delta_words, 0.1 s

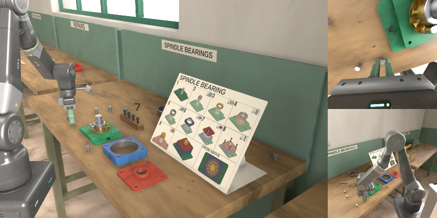R -424 544 1263, 0 100 0, 30 0 -95, 14. Base. Camera 576, -1 37 93, 100 2 0

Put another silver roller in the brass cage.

R right 8 up 16 near 4 cw 1 close 14
